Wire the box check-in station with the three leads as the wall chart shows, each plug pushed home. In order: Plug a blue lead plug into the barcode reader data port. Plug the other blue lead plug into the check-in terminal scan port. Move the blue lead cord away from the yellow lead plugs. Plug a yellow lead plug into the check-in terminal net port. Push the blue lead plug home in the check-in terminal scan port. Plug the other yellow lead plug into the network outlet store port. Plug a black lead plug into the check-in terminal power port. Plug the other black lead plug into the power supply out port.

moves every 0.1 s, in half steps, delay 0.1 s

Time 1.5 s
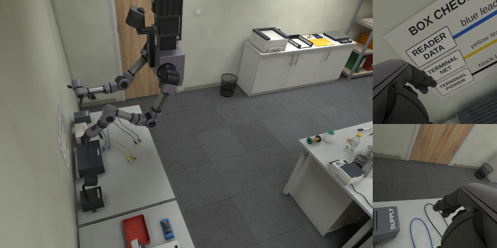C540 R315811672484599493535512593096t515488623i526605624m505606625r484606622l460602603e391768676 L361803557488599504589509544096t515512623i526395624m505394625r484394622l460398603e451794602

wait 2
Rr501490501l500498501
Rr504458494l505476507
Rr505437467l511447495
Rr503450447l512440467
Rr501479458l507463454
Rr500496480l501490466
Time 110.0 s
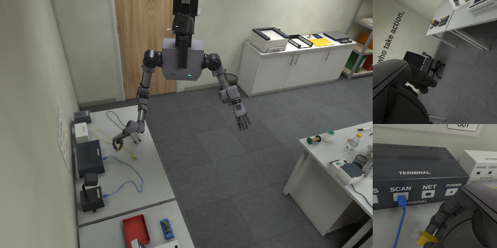C540 R387864597497592462405509529009t515535624i522559625m505559624r488542556l472540551e429799687 L603777583541590486502514599096t515512623i526395624m505394625r484394622l460398603e602789671

R477504509496534488500
R477506512498534487500
R477506512497534485500
R475506510497534485500
R477508509498532487500
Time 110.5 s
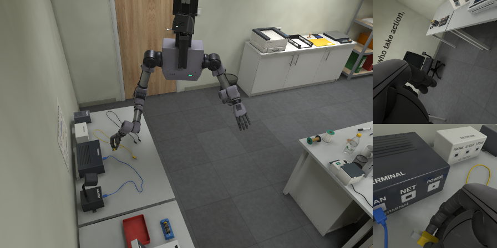C540 R381865600496591459420522556009t515535624i522559625m505559624r488542556l472540551e423798683 L603777583541590486502514599096t515512623i526395624m505394625r484394622l460398603e602789671

R478510511497532485500
R478508511496532488500
R487504507499520491500
hold
R500500500
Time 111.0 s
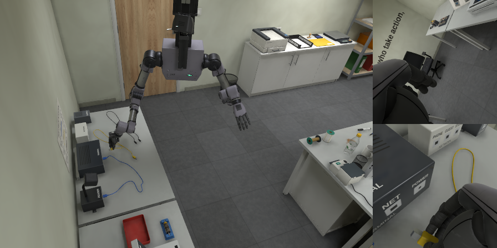C540 R376867602496590457439531573009t515535624i522559625m505559624r488542556l472540551e416796680 L603777583541590486502514599096t515512623i526395624m505394625r484394622l460398603e602789671

hold
R497500500497500500500
R496504501489502491500
R490508503478504484500
R485508503473506480500
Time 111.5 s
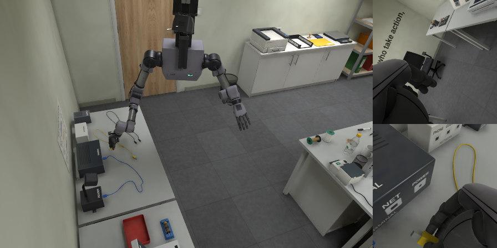C540 R376867601499588453441538571009t515535624i522559625m505559624r488542556l472540551e415796681 L603777582541590486502514599096t515512623i526395624m505394625r484394622l460398603e602789671

R487508502472506478500
R491508501471504477500
R490508503471504477500
R488508504472506478500
R490510503472506478500
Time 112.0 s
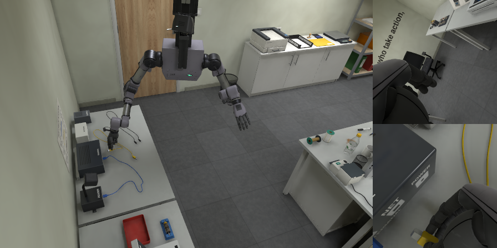C540 R373869601512572432454565561009t515535624i522559625m505559624r488542556l472540551e403789691 L603777583541590486502514599096t515512623i526395624m505394625r484394622l460398603e602789671

R490510503472504478500
R488510501472504478500
R488510501474504477500
R491510501474504477500
R490510503472506478500
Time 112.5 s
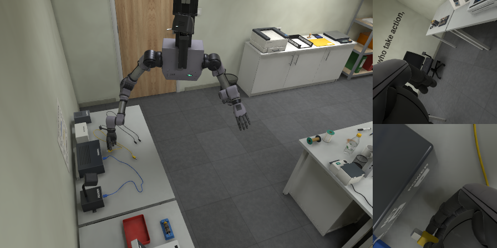C540 R371871600520549415472586543009t515535624i522559625m505559624r488542556l472540551e396783695 L603777583541590486502514599096t515512623i526395624m505394625r484394622l460398603e602789671

R490510503472506478500
R488510501472504478500
R486510498475504479500
R481510494482504486500
R477508492491502491500
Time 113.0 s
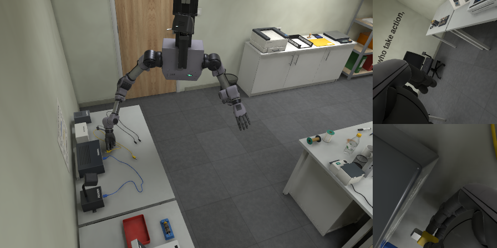C540 R368873600522523405491597521009t515535624i522559625m505559624r488542556l472540551e392780693 L603777583541590486502514599096t515512623i526395624m505394625r484394622l460398603e602789671

R483506493498500497500
Rt503514495i499493497m500497499
hold
hold
hold
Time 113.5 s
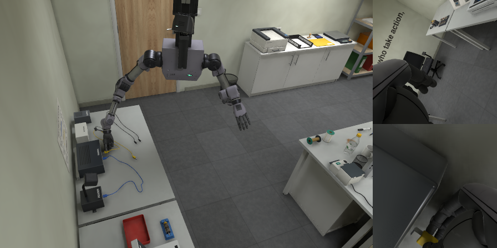C540 R364873599522520405493598519008t516535624i521559625m505558625r488542556l472540551e390780688 L603777582541590486502514599096t515512623i526395624m505394625r484394622l460398603e602789671

R500502500498496501500t501516495i499492498
R496500498497494502500t501517494
R493500497i499492497
R495500496498498501500m500497498
R496502498498498501500
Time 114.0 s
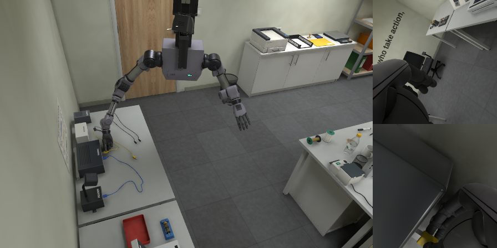C540 R363873598524520405492598518008t515535624i521559625m505558625r488542556l472540551e390780687 L603777583541590486502514599096t515512623i526395624m505394625r484394622l460398603e602789671

R495500496
R493500497
R495500496
hold
hold
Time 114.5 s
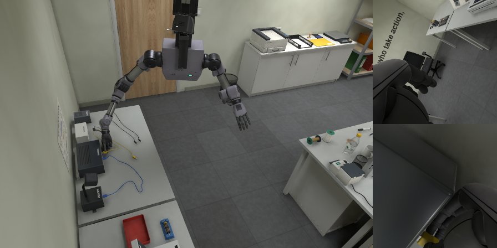C540 R362873598525519405491598518008t514535624i521558625m505558624r488542556l472540551e389780685 L603777583541590486502514599096t515512623i526395624m505394625r484394622l460398603e602789671

Rt504520492i499490497m500495498
Rt505531485i499485494m500489495r500500501
R495498496t506534483i499483493m500488494
R492500496t506534483i499482493m500486494
R491500494m500486493r500501499
R487498492t507534483
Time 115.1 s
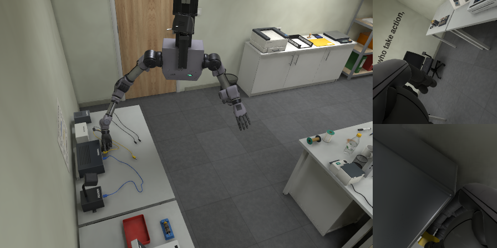C540 R362873598525519405491598518007t513536624i521558625m505558625r488542557l472540551e389780685 L603777583541590486502514599096t515512623i526395624m505394625r484394622l460398603e602789671

R484496492
R482494489
R479492485t507534483m500486492
R475492483
R474490482
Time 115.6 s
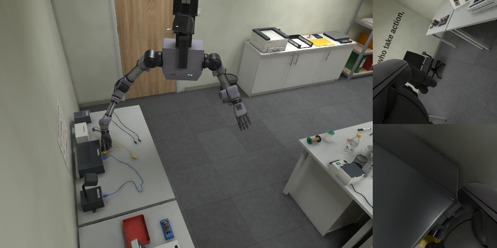C540 R361873598525520405492598518007t512535624i521557625m505557625r488543555l472540551e389779683 L603777583541590487502514599096t515512623i526395624m505394625r484394622l460398603e602789671

R470488480
R469488478
R470488480
R479490481
hold
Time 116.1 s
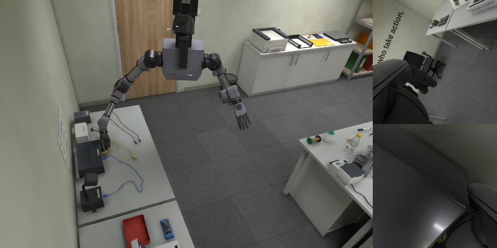C540 R359873597526520405492598519006t509538623i521558625m505559625r488543555l472540551e388779681 L603777583541590487502514599096t515512623i526395624m505394625r484394622l460398603e602789671

hold
R489494485
R496496491
R501500494
R505502496
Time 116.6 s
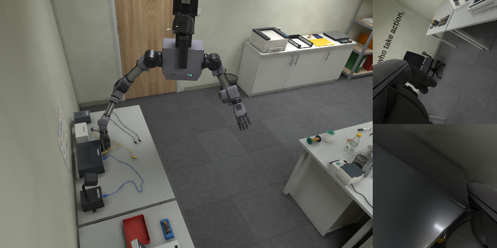C540 R359873597525520405491598518006t509537623i521558625m505559625r488543555l472540551e388779682 L603777583541590486502514599096t515512623i526395624m505394625r484394622l460398603e602789671

R509504499
R510504500
R510504500t509533484
hold
hold
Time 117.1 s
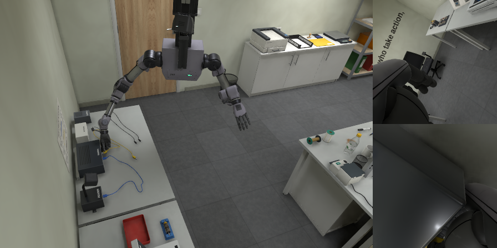C540 R360873597525520405490598518007t510537623i521558625m505559625r488543555l472540551e389780683 L602777582541590486502514599096t515512623i526395624m505394625r484394622l460398603e602789671

R507504500503500500500t504517494i499491497m500492497
R504502499506500501500t501500500i500501500m500499500
R503500498510502503500t501500500m500501500
R502498499512502503500t501500500i500501500
R503496500515500504500t500500499m500501499
